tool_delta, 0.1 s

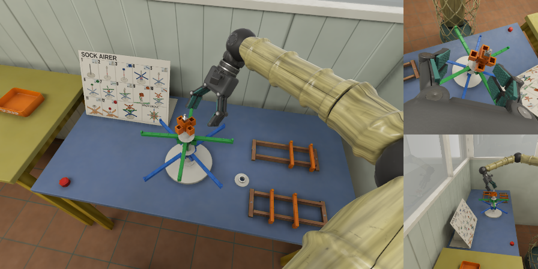R 7 513 458, -47 77 -43, -67 0 74, 90. Camera 1552, 1 80 59, 100 -1 0

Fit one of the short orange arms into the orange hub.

R482453503506495494460
